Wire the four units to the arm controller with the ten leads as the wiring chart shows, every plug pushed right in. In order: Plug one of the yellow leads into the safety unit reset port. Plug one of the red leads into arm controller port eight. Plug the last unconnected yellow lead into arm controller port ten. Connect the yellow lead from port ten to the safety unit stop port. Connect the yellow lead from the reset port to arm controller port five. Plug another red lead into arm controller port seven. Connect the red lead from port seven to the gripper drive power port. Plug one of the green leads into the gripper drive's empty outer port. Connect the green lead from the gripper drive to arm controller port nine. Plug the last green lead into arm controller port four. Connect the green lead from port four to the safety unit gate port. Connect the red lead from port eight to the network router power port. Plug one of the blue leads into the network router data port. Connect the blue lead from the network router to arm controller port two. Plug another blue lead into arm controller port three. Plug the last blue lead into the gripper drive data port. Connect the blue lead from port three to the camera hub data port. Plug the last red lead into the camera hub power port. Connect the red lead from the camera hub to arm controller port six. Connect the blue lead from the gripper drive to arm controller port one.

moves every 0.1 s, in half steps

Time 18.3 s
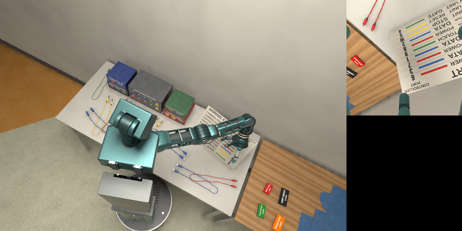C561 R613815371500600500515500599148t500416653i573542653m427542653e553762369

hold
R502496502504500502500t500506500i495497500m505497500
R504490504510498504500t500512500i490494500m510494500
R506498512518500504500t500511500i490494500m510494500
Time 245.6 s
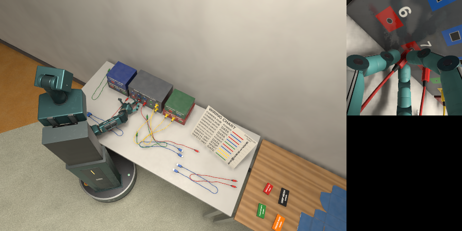C561 R453897494559534573578453459010t500485652i509505650m487507652e376866410

Rt500507497
Ri497498499
Rt500505498i499499500m507496497
Rt500504498i500500501m506496497
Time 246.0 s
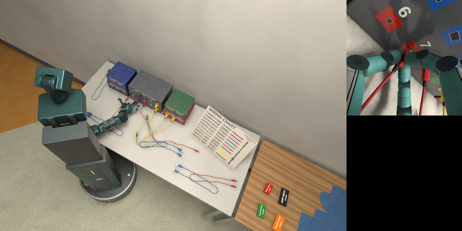C561 R453897494559534573578453459009t500485652i508505649m487507652e376866410

hold
hold
R500500498498498502500
R498500494494496504500
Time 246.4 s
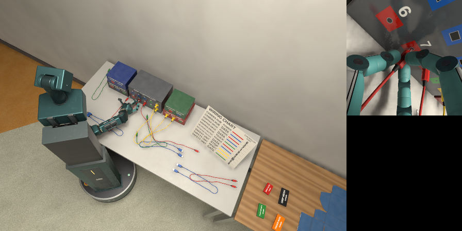C561 R453897493558535573579453460010t500485652i509505650m487507652e376866410

R498498496492496506500
R500494498492496506500
R502494500490496506500
R502496498490494506500
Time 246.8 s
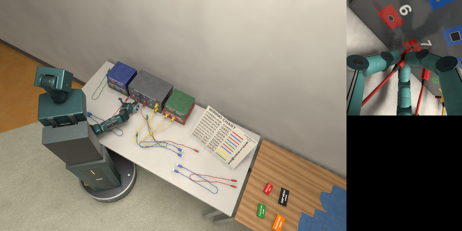C561 R453897493555542572582454465010t500485652i509505650m487507652e378866412

R502496498490494506500t500505498i499499499m506495497
R502494498490496506500m506495497
R500494500490496506500i498499499m507495497
R500496500490494506500m507495497
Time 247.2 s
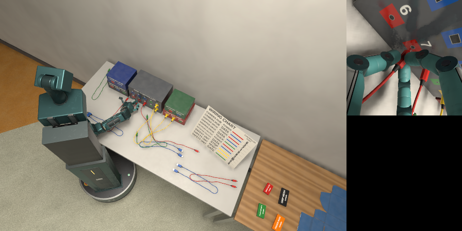C561 R453896492549551571585456472009t500485652i508505650m487507652e382865414

R502496498490494506500m507495496
R502496498490494508500m507495496
R502494500490496508500t500506497m507494496
R502496498490496506500m507494496
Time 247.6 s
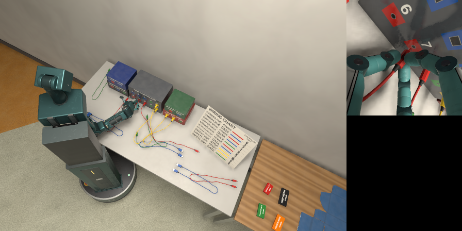C561 R453895492543558569589459479009t500485652i508505650m488507652e386865416

R502494498490494506500i498499499m507494496
R502496498490494506500m507494496
R502496498492496506500m507494496
R500496500494496504500m507494495
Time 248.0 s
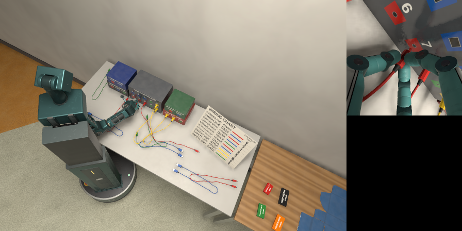C561 R453894491538564566591462485008t500486652i508504649m488507652e391864419

R502496500494496504500m508493495
R500498500494498504500m508493495
R500498500i498498499m507493496
R500498500m507493496
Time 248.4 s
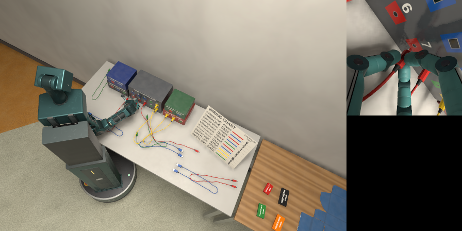C561 R453894491536567565592463487008t500485652i508504649m488507652e393864420

Rm507493496
Rm507493495
Rt500507497i498498498m508492495
R500500502504500498500i497498498m509492495
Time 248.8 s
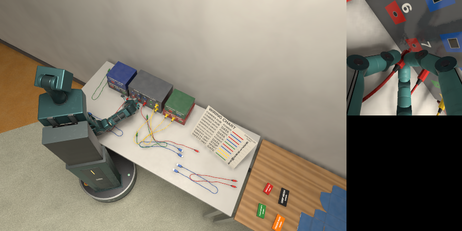C561 R453894491536567565592463487008t500486652i507504649m488507652e393864420

R500500502506500496500m508492495
R500500502508500496500m508492495
R500500502508500496500i498498499m508492495
R502500504506502496500m508491495
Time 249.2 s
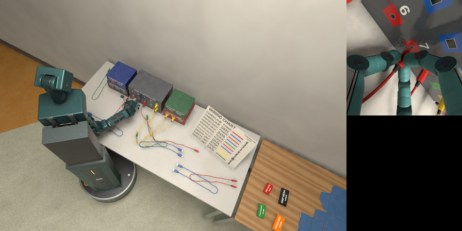C561 R453894492538562569591461485008t500486652i507504649m488507652e391864419

R504500508t499508497i498498499m508491495
R504500510500500500500i498498499m508491495
R504500508i499499499m509491494
R504500508i499499499m509491494
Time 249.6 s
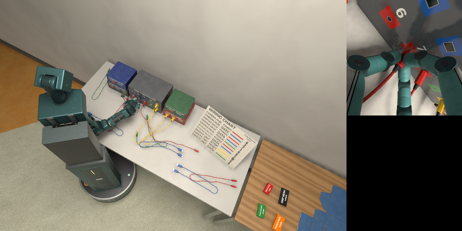C561 R454894493539562569591461484007t500486652i507504649m487507652e391864419

R504502508i499499499m509491494
Rt499507496m508491494
R504500506i499499500m508491495
Rt499507496i500499500m508491494
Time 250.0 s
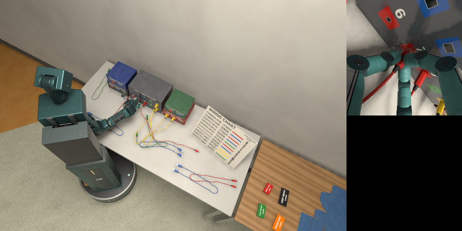C561 R455894494539562569591461484007t500486652i507504649m488507652e392864419

Rm509491494
Rt499508496i499499500m509490494
R502504504t499509496m509490494
Rt499508496m509490494
R502504504t499508496m509490494
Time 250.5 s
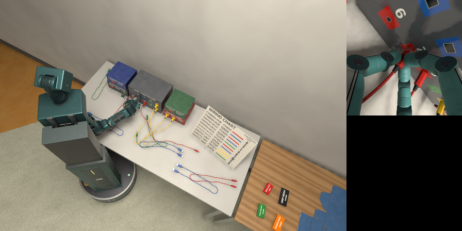C561 R455894494539562569591461484008t500486652i507504649m488507652e392864419

R500504502t499506498m507492496
Rt500502499i499500500m502497499
Rt500499500i501500500m499500500
hold
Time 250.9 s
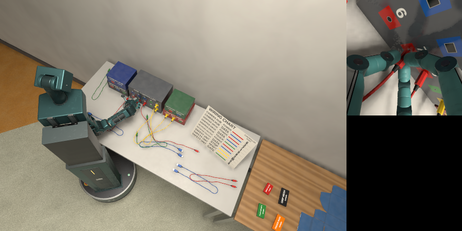C561 R454894494539561569591461484009t500485652i507504649m487508653e392864419

Rt500498500i502501500m499501500
hold
R500500500502500500500m499500499
R496502494512498494500
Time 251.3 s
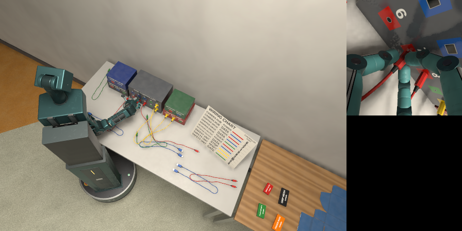C561 R455894494539561569591461484013t500483652i509505649m485508652e392864419

R494504486520498488500t500501500
R492504484524498485500
R492504484526498485500t500502500i504502503m501499501
R494508484524498487500t500502499i502501502m502499499
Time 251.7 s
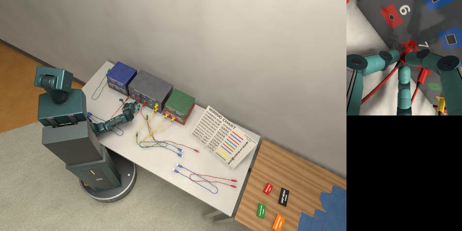C561 R453895491543545579587455478013t500484652i510506650m485509652e384865414

R494510486522500490500t500505498i498499499m506496497
R496506494514500492500t500500501i502501501m501499500
R498502498t500501500i499500500m501499500
Rt500503499i496498499m504498499
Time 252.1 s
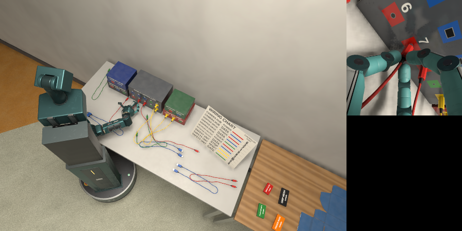C561 R452896490544534583584453474010t500486652i511506651m488507651e381866412

Rt500502500i501500501m500500501
Rt500502501i499499502m501499502
Rt500499501i502501501m499501501
Rt500504499i495497498m505497498
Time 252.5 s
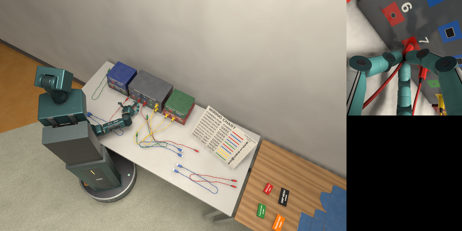C561 R452896490544534583584453474008t500488652i510506652m489506652e381866412

Rt500508496i490494494m510494494
Rt500509496i490494495m511494494
Rt500506497i493496497m508495496
R500498500t500505498i495497498m506496497
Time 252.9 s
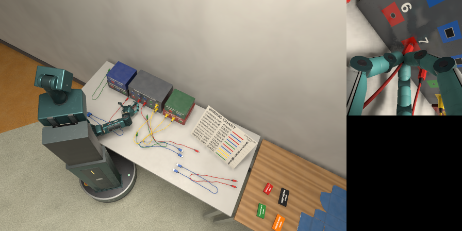C561 R452896490545534583584453474003t500489652i507504651m491505651e381866412

R500498500
R500496500
R500492500
R500494502
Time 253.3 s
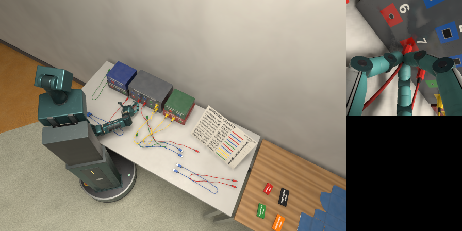C561 R452895490545534583584453474002t500489652i506504651m491505652e380866412

R502498504
R504500508
R506500512
R510500516t500506497i495497497m508496496
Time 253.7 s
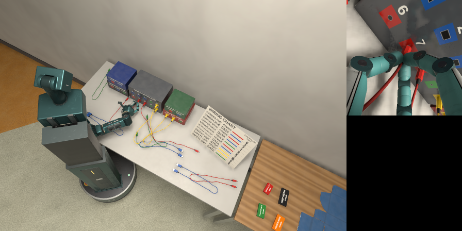C561 R452894490544534583584453474002t500489652i506503651m491505651e381866413

R512500518500500500500
R512500520t500507497i495497497m508495496
R512500522i494497497m510494495
R510500518t500508496
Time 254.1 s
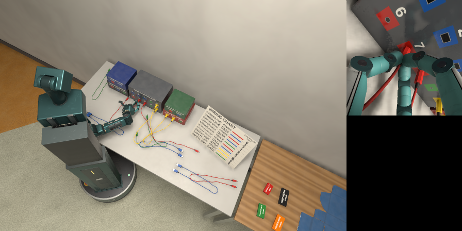C561 R454894492544534583585453474001t500490652i504502649m490506652e383865413

R508500514
hold
hold
R506500508
R502500504m511494494
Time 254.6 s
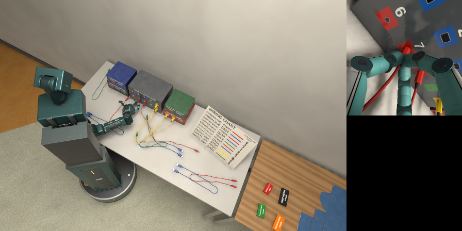C561 R454894492544534583585453474001t500490652i504502649m490506652e383865413

R502500504t500504498i498499499m507496496
Rt500498500i505503502m500500499
Rt500494501i510506503m495503501
Rt500493501i511507504m494503501
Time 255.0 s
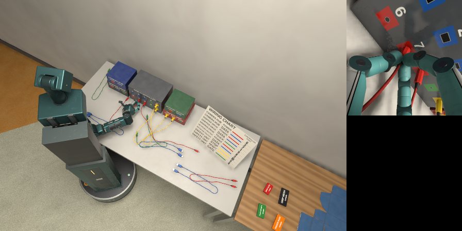C561 R454894492544534583584453474006t500487652i508504650m489506652e382865413

Rt500494501i508505502m494503501
Rt500497500
Rt500500499i501500500m499500500
R498498498t500498500i502501500m498501500
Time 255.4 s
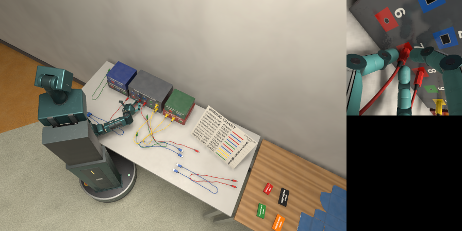C561 R454894493544534583584453474019t500482652i515509653m484509653e383865414

R496492494t500497500i503502500m498501500
R494484486498500502500
R490476478492500504500
R485470472486500508500
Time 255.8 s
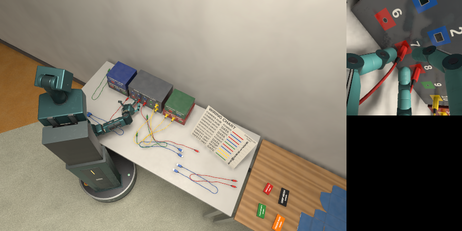C561 R452891490544537582585454475025t500479652i518510653m482510653e381866413

R485470474484500508500
R487474476484500508500
R492480482488500506500
R496486488492500504500
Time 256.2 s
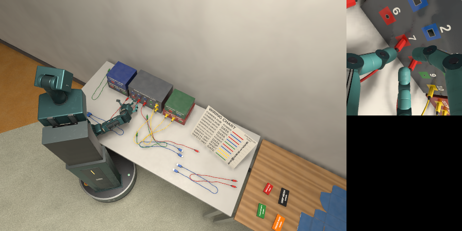C561 R450886485542547578588456480025t500479652i518511653m482510653e381866413

R498492494496500502500
hold
hold
hold
hold
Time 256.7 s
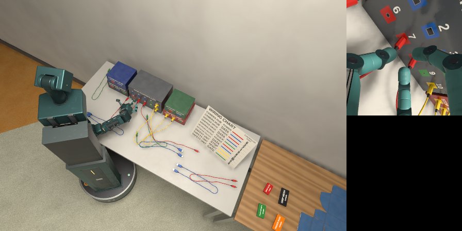C561 R449885483541550576588457481025t500479652i518511653m482510653e382865413

R484490502498502500500
R466478507498504500500
R446478515498506500500
R431488524496508502500
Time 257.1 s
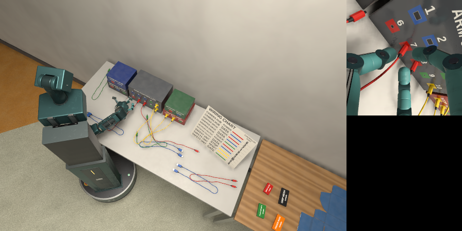C561 R441881486544552574588457478025t500479652i518511653m482510653e377866411

R423510530496508502500
R423530530496508502500
R433544525498508504500
R448550523498506504500
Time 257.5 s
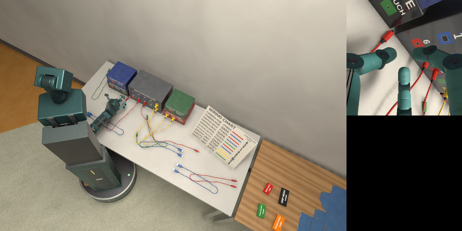C561 R426888492547555569587458474025t500479652i518511653m482510653e368865403

R468546521498504502500
R482534516498504502500
R494518508
hold
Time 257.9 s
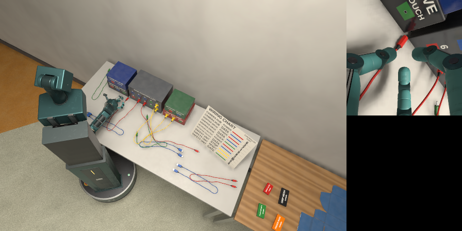C561 R422894494548556567587458472025t500479652i518511653m482510653e368864400

R500500500
hold
R502502504
R512508516500498500500
R525514531500496500500
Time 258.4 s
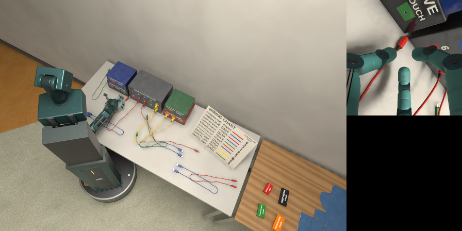C561 R423895496548556568587459473025t500479652i518511653m482510653e369865402

R533520541500494500500
R533522543500494500500
R525522531500494500500
R514522520
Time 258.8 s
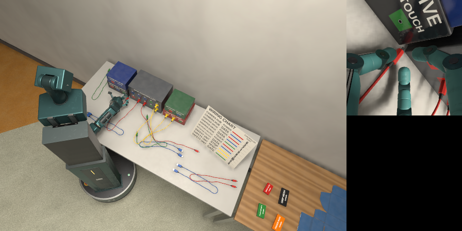C561 R430900504545556570588459477025t500479652i518511653m482510653e376866410

R506522510
R504520506
R502512504
hold
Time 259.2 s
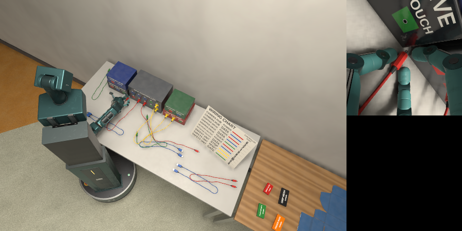C561 R431903506545555570588458477024t500480652i518511653m482510652e378866411

hold
Rt500504501i496497500m504498500
hold
Rt500504500i495497500m504498500
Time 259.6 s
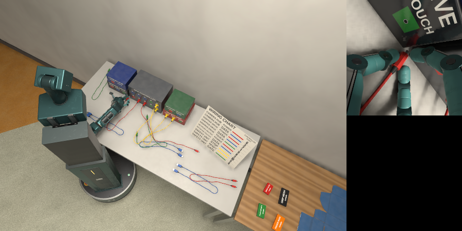C561 R431904506545556570588458477017t500484653i515509653m485509652e378866412

R500504500t500501500i499499500m501499500
R500506500t500504498i495497497m505497497
Rt500507497i491495495m509495495
R500506500t500509496i489494494m511493494
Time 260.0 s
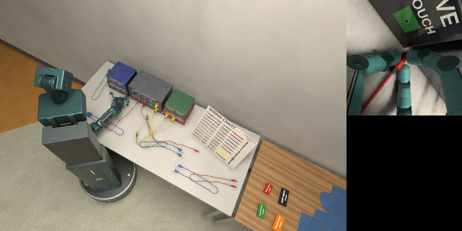C561 R431904506545556570588458477009t500486652i509505649m487507651e378866412

hold
hold
hold
R498498498
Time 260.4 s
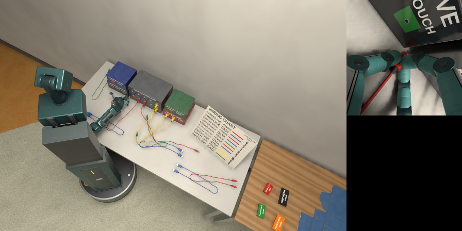C561 R431904506545556570588458477005t500486652i503502647m487507651e378866412

R498486496
R498474496t500506497i502501501m508495496
R498472496t500503499i505503503m505497498
R496474496i506504504m503498499
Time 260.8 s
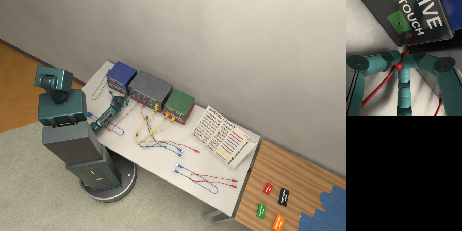C561 R430900505545556570588459477006t500486652i505503647m487507652e377866411

R496474496i505503503
R498482498500502500500
R500492500
R500498500
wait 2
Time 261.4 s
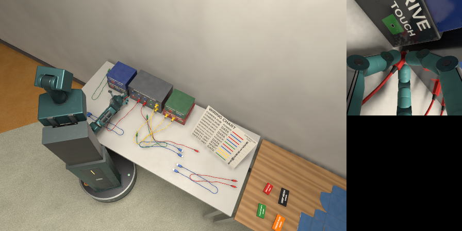C561 R430896505545556569588459476010t500486652i509505650m487508652e377866411

R484496500500498500500t500503499
R464492503t500502499
R444488505500496500500
R428488510m503498498
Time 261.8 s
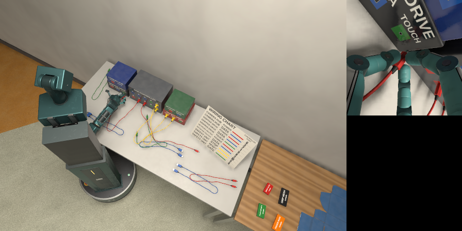C561 R423895505544556570588459478011t500485652i509505650m487508652e375866408

R420490516500494500500
R419494524500494500500
R423500536500494502500
R427508544500494502500
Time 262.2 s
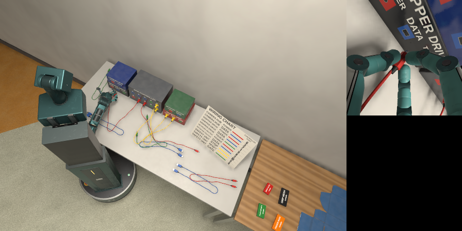C561 R405893511542556571589459481011t500485652i509505650m487508652e375865405

R437512545500494500500
R449512543500494500500
R465508535t500503499
R476506523500496502500m503498499
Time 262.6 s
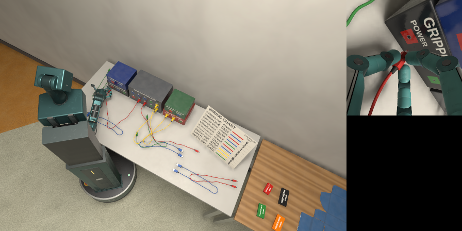C561 R394896520539556573589458484011t500485652i509505650m487508652e377866410

R488502510
hold
R500500500
hold
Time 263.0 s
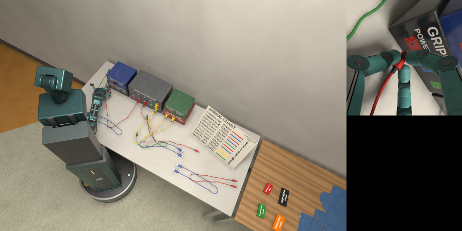C561 R393896521538557573590459485011t500486652i509505650m486508652e377866412

hold
hold
hold
hold
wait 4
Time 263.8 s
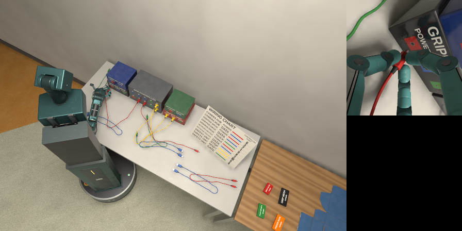C561 R393896521538557573590459485011t500486652i509505650m486508652e377866411

R506500512500504498500
R512502522500506498500
R510502522
R508500516t500503499i499500500m505497498
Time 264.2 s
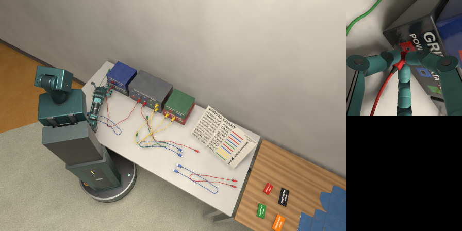C561 R395896525540556572589458483011t500486652i509505650m486508652e378866415

R504500510
R504500506
R504500506
R504500508t500504498i499499499m506497497
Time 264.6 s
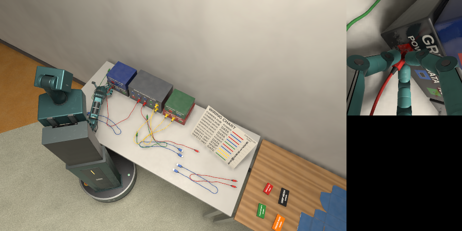C561 R395896526540556572589458483010t500486652i509505650m487508652e378865417

Rt500505498i498499499m507496497
Rt500506497i497498498m508496496
Rt500507497i496498498m509495496
Ri496498498m510495495
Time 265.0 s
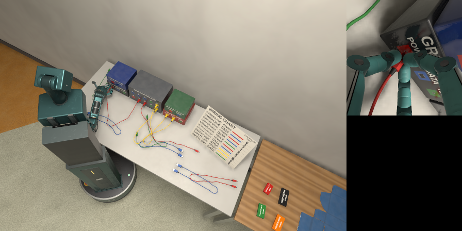C561 R395896526540556572589458483006t500486652i505503648m487507652e378865417

Rt500508496i497498498m511494494
R502502502m511494495
R502504502m510495495
R500506502
Rt500506498m508496496
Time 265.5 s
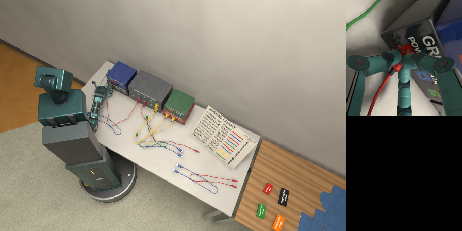C561 R395897526540556572589458483005t500487652i504502647m487507652e378865417

Rt500502499m503499499
Rt500499500i501500500m499500500
R502500500t500499500i502501500
Rt500498500m499501500
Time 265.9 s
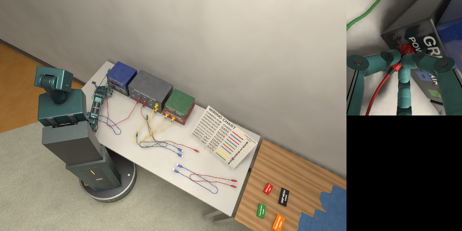C561 R396897526540556572589458483007t500485652i504502647m486508652e378865417

Ri502501501
hold
Ri501501500
hold
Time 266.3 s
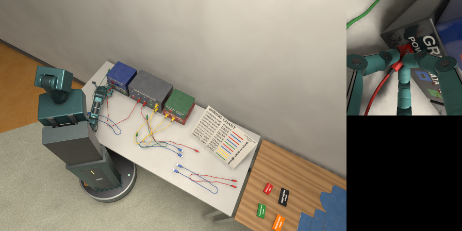C561 R396897526540556572589458483010t500484652i506503648m485509652e378865417

R496504494508500496500
R492506486518500492500
R490506480522498488500
R490504480520498488500t500501500i507504505m502499500
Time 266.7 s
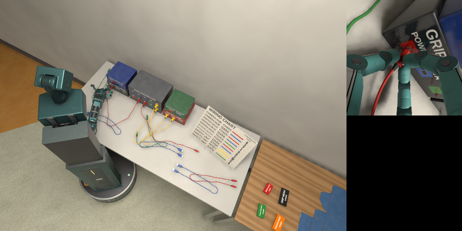C561 R394898524543544578586455478010t500484652i506504647m485509652e377866410

R492508482520498490500t500502499i505503504m504498498
R492510486518498492500t500506498i500500501m508495496
R496508492510500494500t500508496i493496496m511494494
Rt500499501i501501501m499500501
